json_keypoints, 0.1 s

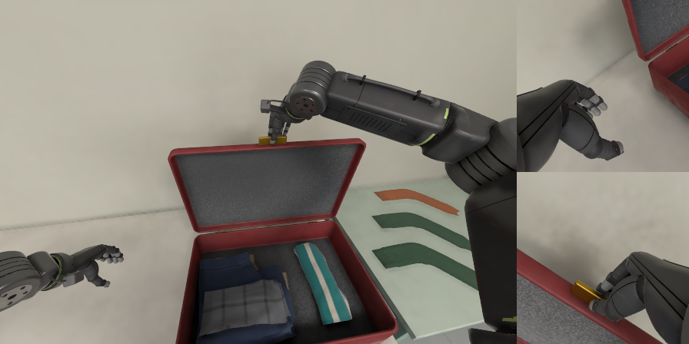R 602 -113 1268, 20 17 -96, 98 0 20, 3, tips 12 27 105, 16 43 105, 4 44 104, -11 42 103, -23 44 92. L 428 333 1001, 0 -18 -98, -100 0 0, 48, tips 13 -9 105, 18 -70 106, 4 -69 105, -11 -70 102, -23 -72 91. Base. Head -8 35. Camera 140 -10 1481, 81 -11 -57, -14 -99 0
{"right": {"points": [578.2, -133.6, 1383.8, 591.0, -113.0, 1265.7, 613.8, -113.0, 1270.4], "thumb": [12.3, 27.3, 104.6], "index": [16.4, 42.7, 105.5], "middle": [4.0, 43.8, 104.3], "ring": [-11.0, 42.4, 102.9], "little": [-23.5, 44.2, 91.9]}, "left": {"points": [428.1, 353.9, 1118.8, 393.7, 332.7, 1000.7, 461.9, 332.5, 1000.6], "thumb": [12.8, -8.7, 104.6], "index": [18.0, -69.6, 105.6], "middle": [3.6, -69.4, 105.3], "ring": [-10.7, -70.3, 102.3], "little": [-22.9, -72.4, 91.3]}, "base": [0.0, 0.0, 0.000], "head": [-0.139, 0.610]}

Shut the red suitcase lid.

{"right": {"points": [552.3, -134.2, 1380.4, 570.9, -113.4, 1263.2, 590.3, -113.7, 1268.0], "thumb": [14.4, 50.3, 95.7], "index": [16.6, 33.4, 101.1], "middle": [4.1, 42.1, 103.7], "ring": [-9.7, 36.5, 100.0], "little": [-22.4, 42.9, 91.1]}, "left": {"points": [428.3, 353.4, 1119.0, 393.8, 332.4, 1001.0, 462.0, 332.2, 1000.8], "thumb": [12.7, -8.3, 104.5], "index": [18.0, -69.8, 105.6], "middle": [3.7, -69.5, 105.3], "ring": [-10.4, -70.5, 101.7], "little": [-22.9, -72.4, 91.2]}, "base": [-0.1, 0.0, 0.000]}
